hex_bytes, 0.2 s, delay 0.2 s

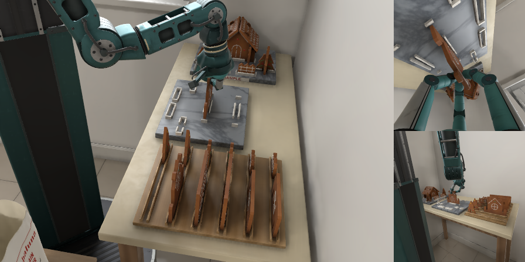R 69 530 918, -1 81 59, -36 -55 75, 4, tips 0 -8 151, 13 8 153, -7 4 149. Base. Camera 658, 3 62 78, 100 -5 0

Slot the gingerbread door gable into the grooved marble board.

80F7DC825800800800FFF800800800800800800800800800800800800
